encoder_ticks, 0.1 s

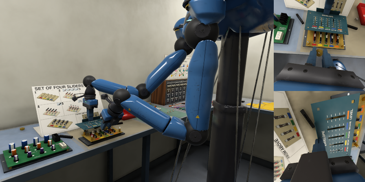R joints -14 35 71 0 -106 144, 620 -85 78, 0 0 -100, -77 64 0, 1. L joints -8 -7 124 22 -84 148, 474 72 99, 46 -45 -77, -70 -71 0, 22. Torso joints 708. Base. Camera 220 865 408, 12 -98 -15, -99 -13 2
1893,2449,2858,2049,838,3681,1,1953,1973,3458,2304,1096,3733,22,708,0,0,2048

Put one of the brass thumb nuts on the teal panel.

1868,2414,2914,2051,816,3706,0,1953,1972,3459,2304,1096,3732,0,708,0,0,2048
